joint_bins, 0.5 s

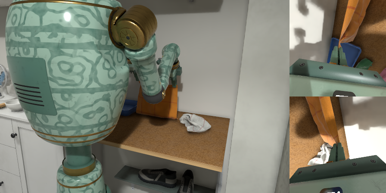R joints 36 -6 -6 95 133 125 49, 571 -163 209, 47 5 -88, 88 7 47, 2. L joints 55 10 -51 91 68 -125 8, 553 66 226, 47 3 -88, -88 -7 -47, 2. Torso joints 459. Base. Camera -524 -589 440, 84 47 -25, 49 -87 1

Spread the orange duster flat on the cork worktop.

102 130 125 145 126 129 129 6 107 134 120 147 126 126 141 7 128 128 128 128
